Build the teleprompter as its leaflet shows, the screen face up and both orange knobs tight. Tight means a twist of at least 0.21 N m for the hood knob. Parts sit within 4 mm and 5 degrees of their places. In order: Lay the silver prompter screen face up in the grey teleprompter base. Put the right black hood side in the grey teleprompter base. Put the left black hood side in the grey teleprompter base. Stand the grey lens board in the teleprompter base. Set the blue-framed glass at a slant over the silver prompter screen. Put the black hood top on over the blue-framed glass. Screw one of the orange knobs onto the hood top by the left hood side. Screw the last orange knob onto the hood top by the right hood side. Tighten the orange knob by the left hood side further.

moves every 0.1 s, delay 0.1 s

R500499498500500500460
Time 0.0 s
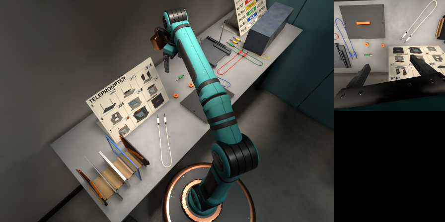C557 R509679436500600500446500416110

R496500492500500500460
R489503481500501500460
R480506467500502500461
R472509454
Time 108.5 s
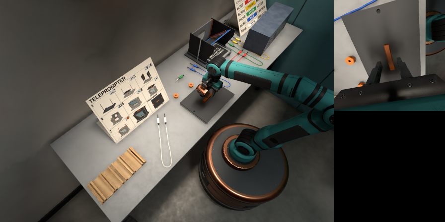C557 R565747442501600500572500431042

hold
hold
R501506499
R501514499
R501524499
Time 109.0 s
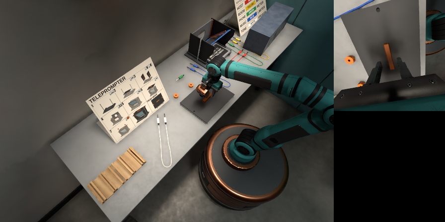C557 R565747442500600500572500431042

R500528499
R500525499
R500517499
R501509499
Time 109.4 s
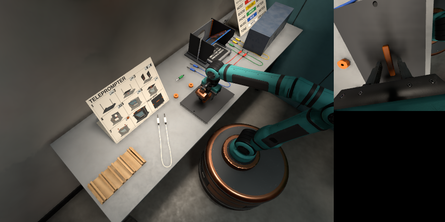C557 R565756442500600500572500431042

hold
hold
R501499500500500500460
R501499500500500500460
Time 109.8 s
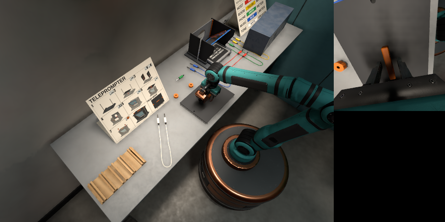C557 R565758441500600500572500431042

R501499500500500500472
hold
R500498500
R500495499
R500490499
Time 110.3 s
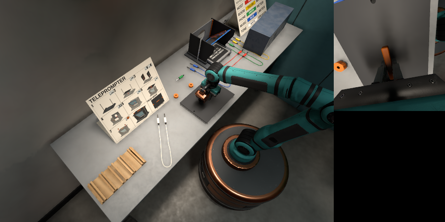C557 R565758442500600500572500431016

R501482499
R501476500
R501475500
R501480500
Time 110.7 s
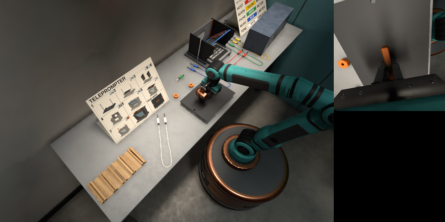C557 R565753442500600500572500431016

hold
hold
R501497499
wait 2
R500486507501500500500
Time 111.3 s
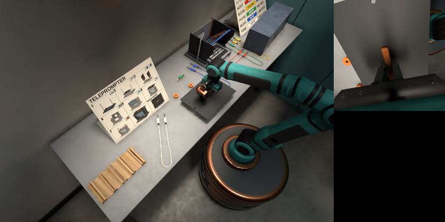C557 R565749442500600500572500431016

R499473514503500500500
R497456524504499500500
R496446530506499499500
R496439535506498499500
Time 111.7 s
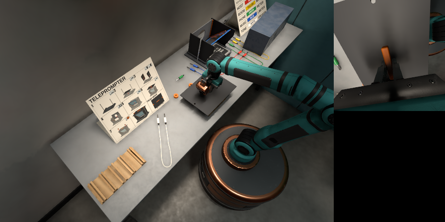C557 R564741446500600503572502431016

R496437539507499498500
R499440544506499499500
R501444548505499499500
R505452555
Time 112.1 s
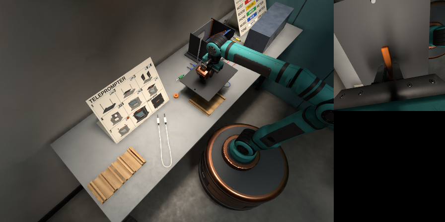C557 R563721460502600509573505432016

R507458560
R510468565
R512475567500501500500
R514483569499501500500
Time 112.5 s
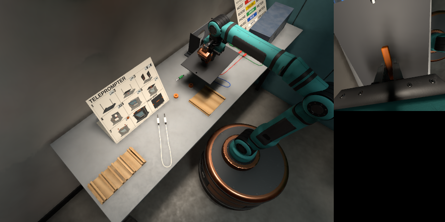C557 R565708480501599511574506433016

R515487570498501501500
R515491571497501501500
R515493571497501501500
R515494571497501500500
